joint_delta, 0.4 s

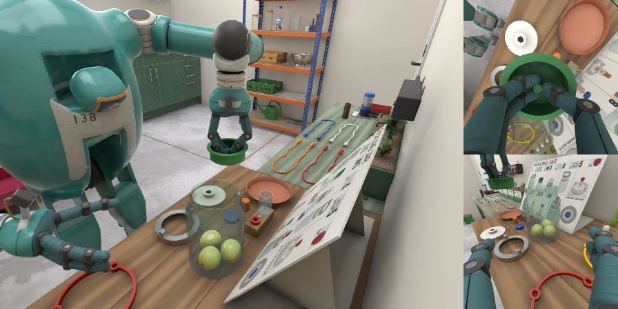R joints -3 59 -27 125 127 -8 4, 366 -157 886, 63 75 -18, 77 -64 0, 126, tips 0 -75 146, 12 74 147, -12 74 147. L joints 77 49 -57 105 -96 99 99, 438 127 956, 0 0 -100, 87 50 -1, 2, tips 0 10 145, 12 -9 146, -12 -9 146. Torso joints 483. Base. Camera 740 -313 1221, -49 74 -47, 83 56 2

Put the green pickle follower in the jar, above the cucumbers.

R499500501500500499500500t500500500i500500500m500500500 L599350481313497519485498t500491496i500508497m500507497 B500500500
